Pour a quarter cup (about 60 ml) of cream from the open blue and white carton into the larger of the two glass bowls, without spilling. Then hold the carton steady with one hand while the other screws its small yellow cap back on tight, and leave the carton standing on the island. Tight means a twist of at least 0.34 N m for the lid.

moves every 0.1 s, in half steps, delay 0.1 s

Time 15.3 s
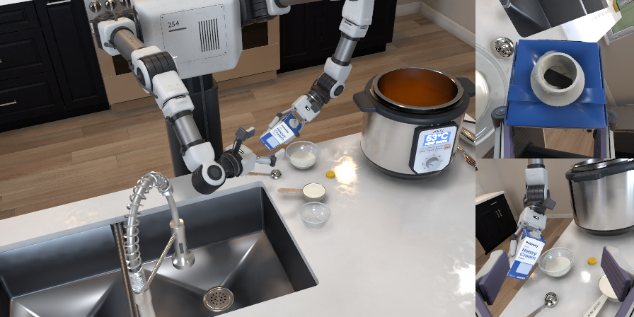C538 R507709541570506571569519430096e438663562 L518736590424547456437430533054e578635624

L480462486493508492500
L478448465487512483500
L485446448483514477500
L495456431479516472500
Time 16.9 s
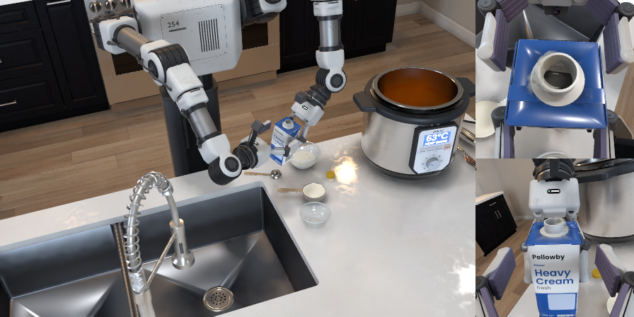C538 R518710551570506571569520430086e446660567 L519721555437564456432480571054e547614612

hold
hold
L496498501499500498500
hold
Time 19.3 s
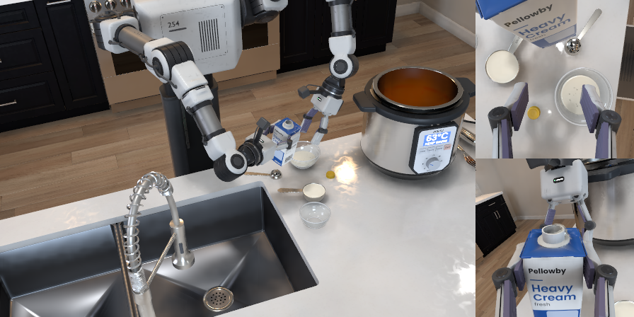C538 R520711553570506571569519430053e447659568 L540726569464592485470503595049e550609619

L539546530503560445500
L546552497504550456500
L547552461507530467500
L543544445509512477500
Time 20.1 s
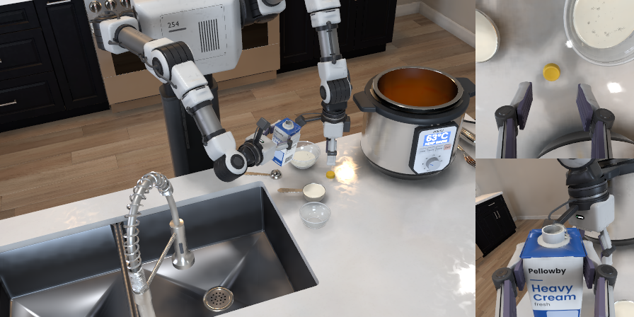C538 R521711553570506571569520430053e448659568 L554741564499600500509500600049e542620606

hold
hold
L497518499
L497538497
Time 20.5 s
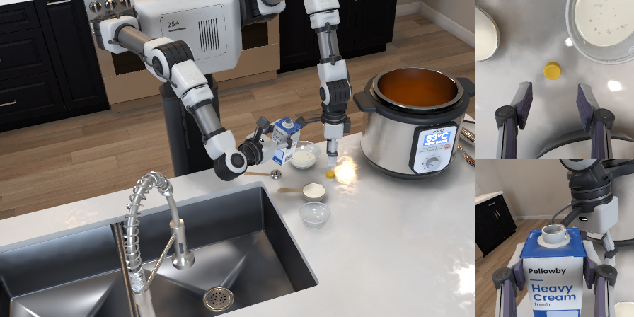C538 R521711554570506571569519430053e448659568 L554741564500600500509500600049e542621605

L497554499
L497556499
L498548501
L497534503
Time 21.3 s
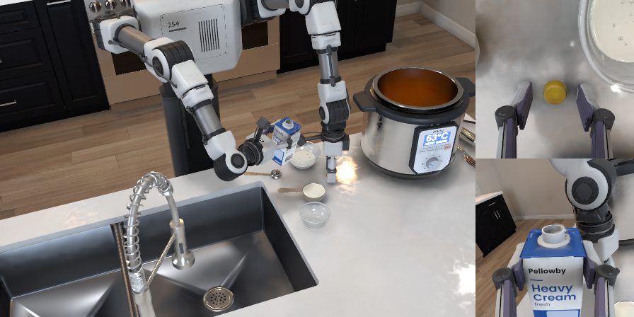C538 R521711554570506571569519430053e448659568 L554756563500600500509500600049e543632599

hold
L499498503500500500473
hold
hold
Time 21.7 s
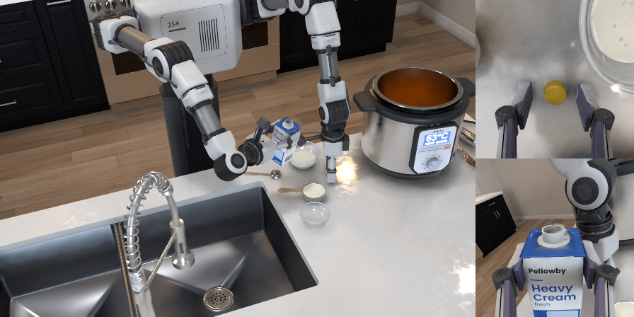C538 R521711554570506571569519430053e448659568 L554756563500600500509500600036e543632600

hold
L497484503
L496458506497500499495
L494426517495498498500
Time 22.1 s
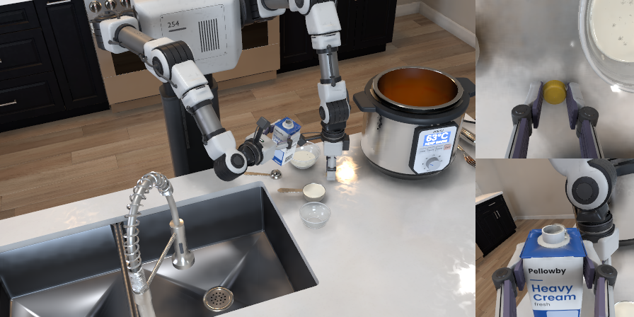C538 R521711554570506571569519430053e448659568 L554755563500600500509500600026e543629601

L487402539495494498500
L481386550497482497500
L472380551500464500500
L470386533503444503500
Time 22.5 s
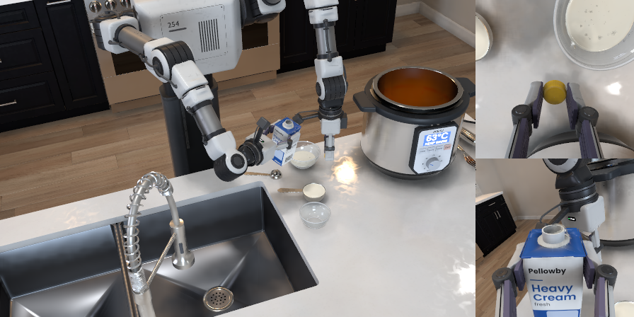C538 R521711554570506571569519430053e448659568 L552735570502600496501504600026e540610613

L470404505508428505500
L466416479514420508500
L460424462515418511500
L451420456513416512500
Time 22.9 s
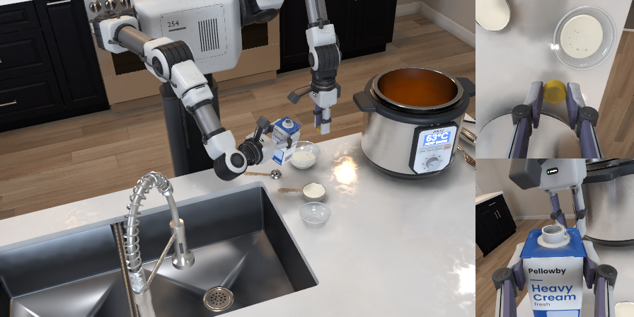C538 R521711554570506571569519430053e448660568 L546716570499600502454497589026e531601618

L448416460512416508500
L443412462513416506500
L440414461512416504500
L439426459512420504500
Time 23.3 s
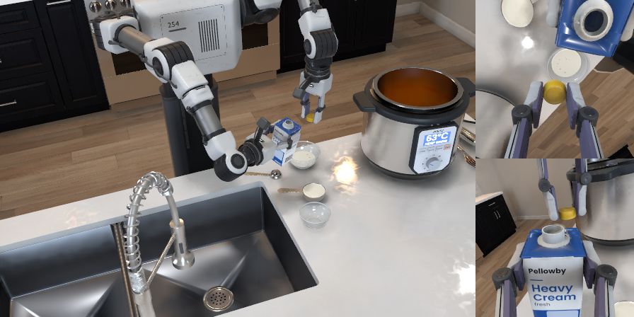C538 R521711554570506571569519430053e448659568 L536700562491599508414488549026e521598619

L444442455510428505500
L452468458508442505500
L461494470506458504500
L475508484503476503500
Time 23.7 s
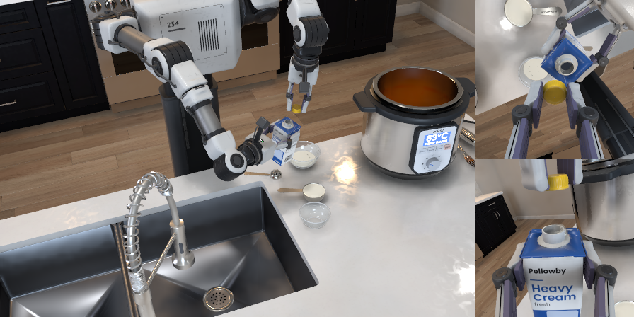C538 R521711554570506571569519430053e448660568 L527691554486599509402485509026e516599617

L486508497
hold
L497498503
hold
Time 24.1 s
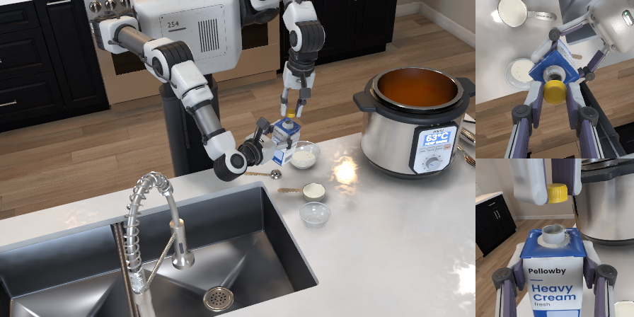C538 R521711554570506571569519430053e448659568 L524692552483598509401484498026e514600615

hold
L497506503
L495514504
L495520504498498501500
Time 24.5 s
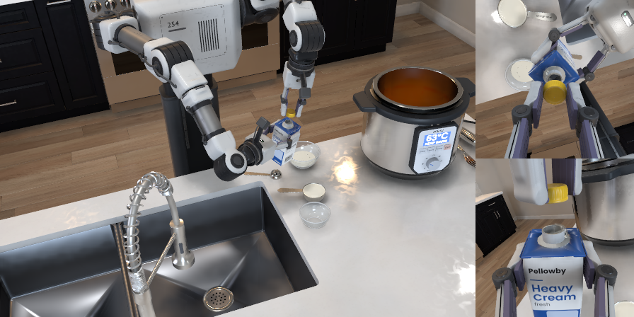C538 R521711554570506571569519430053e448659568 L524692552483598509401484498026e514601615

L495520504
R497496503 L496518506
L495514504
L495510504
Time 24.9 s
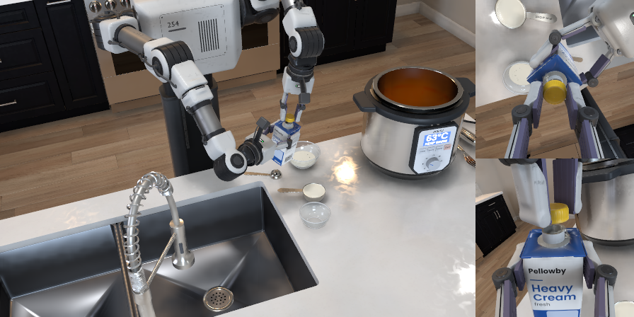C538 R521711554570506571569519430053e448659568 L523697553483598508401483497026e514602614

L495510504
L495508504
L495508504
L497506503
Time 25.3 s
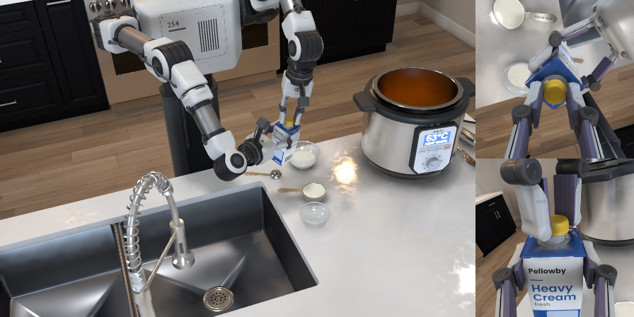C538 R521711554570506571569519430053e448659568 L523699553483598508401483497026e514603613

L497506503
hold
hold
hold
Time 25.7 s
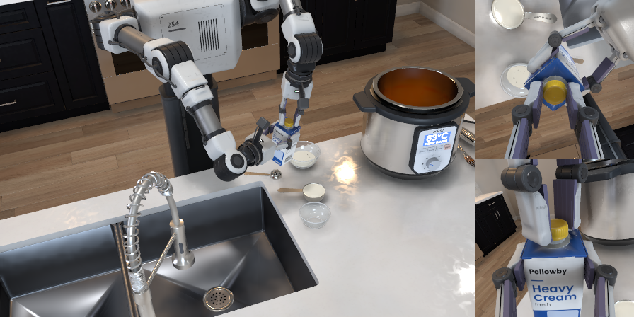C538 R521711554570506571569520430053e448659568 L523700553483598509401483497026e514603613

L497502503491544504500
L497502503483588506500
L497502503479612508500
L497502503479612508500
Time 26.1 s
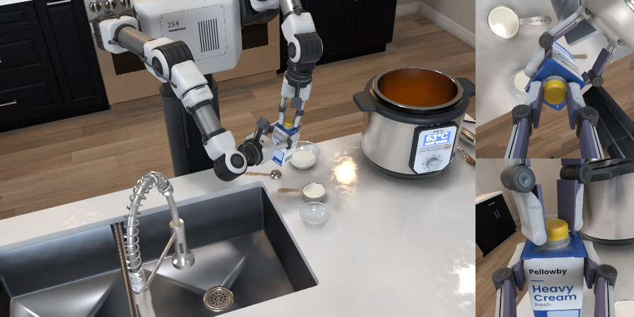C538 R521711554570506571569519430053e448659568 L523700553483598508408481535026e514603613

L499502503479614508500
L499502503479614508500
L498500501479616508500
L498500501479614508500
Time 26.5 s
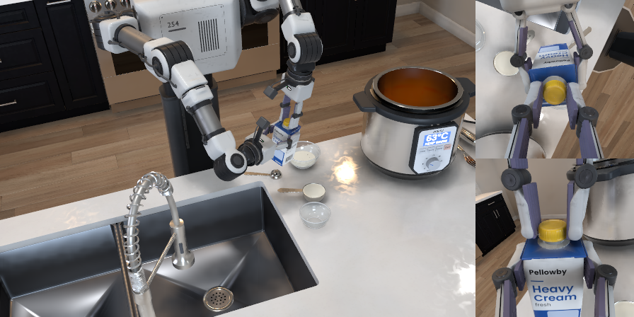C538 R521711554570506571569519430053e448659568 L523700553483598508452484586026e514603613

L498500501479614508500
L499502503478614509500
L499500503478612509500
L499500503478612509500
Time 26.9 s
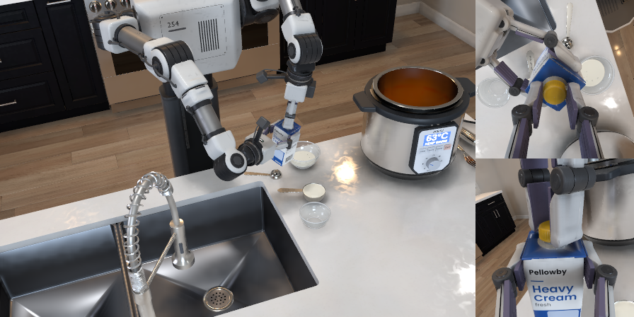C538 R521711554570506571569519430053e448659568 L523700553483598509528496596026e514603612

L498500501479614508500
L496500501479614508500
L496500501479614508500
L498500501478614510500
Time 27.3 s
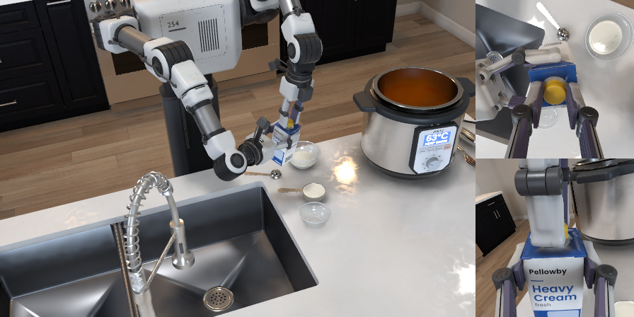C538 R521711554570506571569519430053e448659568 L523700553483598509587511548026e513603612

L499500503480614510500
L499500503479614508500
L499498503479612508500
L498498501479612508500
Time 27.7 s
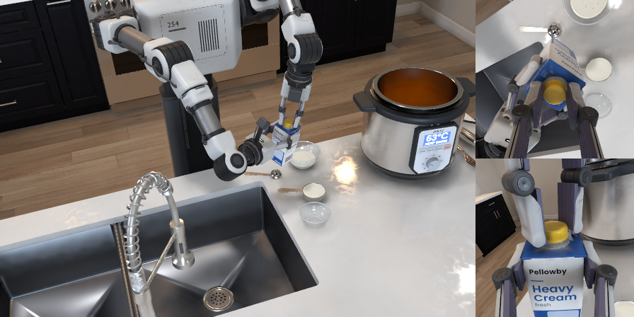C538 R521711554570506571569519430053e448659568 L523701553483598509594519471026e514603612

L498498501479614508500
L498498501478614509500
L499498503478612509500
L499498503478612509500
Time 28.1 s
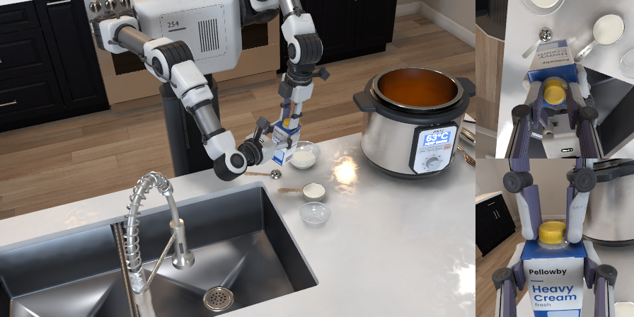C538 R521711554570506571569519430053e448659568 L523701553483598509544516412026e514603612

L499498503478614509500
L498498501479608508500
L496498501487574505500
hold
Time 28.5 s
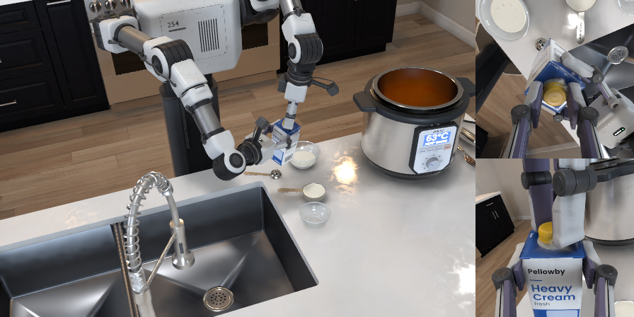C538 R520711554571506570568519429054e448659568 L523701553483598508464502407026e514603612

L497498503498508501500
hold
hold
L497498503494520502490
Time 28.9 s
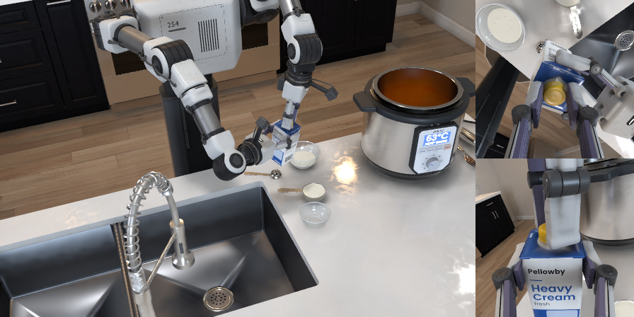C538 R521711554571506570568519429054e448659569 L523701553483598509458501409026e514603612

L496498501493538503500
L496496501494534502500
hold
L497498503
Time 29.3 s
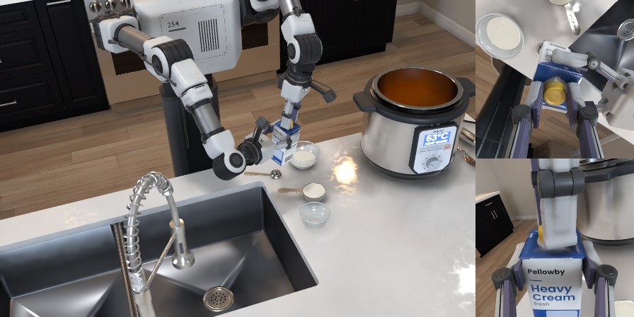C538 R521711554572506570568519429054e448658569 L523701553484598509444498417026e513603612

hold
L497498503498504501500
hold
hold
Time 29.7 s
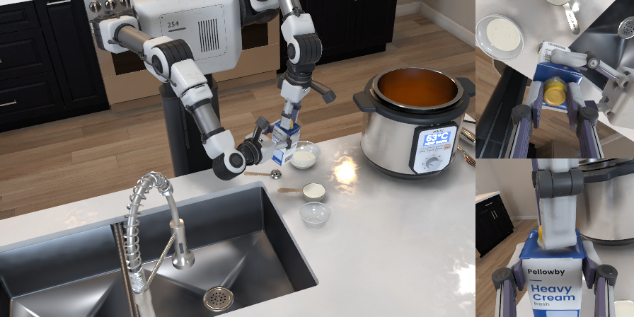C538 R521711554572506570568519429054e448658569 L523701553483598509444498417026e514603612

R498496505502496499538
hold
hold
R497498503
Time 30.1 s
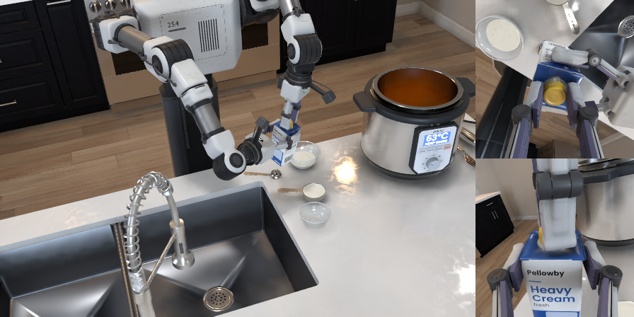C538 R521711554571506570568519429069e448659569 L523701553483598508443497418026e513603612

hold
R497498503500500500500
R487498494
R472496478
